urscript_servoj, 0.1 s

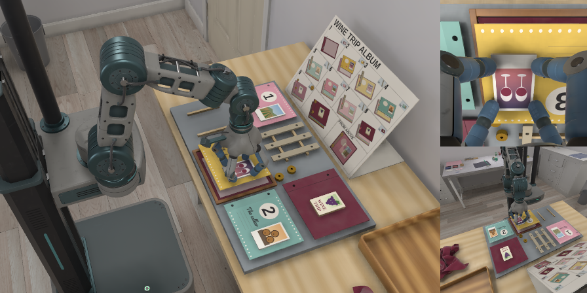R joints 84 -74 7 116 0 57 -56, 400 -225 83, 0 0 -100, 70 72 0, 64, tips 0 -41 157, 42 0 157, 0 42 157, -41 0 157. Torso joints 503. Base. Camera 59 -1006 1111, 23 63 -74, 94 -35 0
servoj([1.4746, -1.2928, 0.1286, 2.0175, -0.0011, 0.9944, -0.9803])
rq_move(153)
set_thumb([0.000, -0.041, 0.157])
set_index([0.042, 0.000, 0.157])
set_middle([0.000, 0.042, 0.157])
set_ring([-0.041, 0.000, 0.157])
set_torso([0.503])
set_base([0.000, 0.000, 0.0000])

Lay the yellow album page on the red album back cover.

servoj([1.4747, -1.2920, 0.1404, 2.0265, -0.0021, 0.9740, -0.9804])
rq_move(176)
set_thumb([0.000, -0.012, 0.145])
set_index([0.001, 0.000, 0.137])
set_middle([0.000, 0.000, 0.137])
set_ring([0.000, 0.000, 0.137])
set_base([0.000, 0.000, 0.0004])
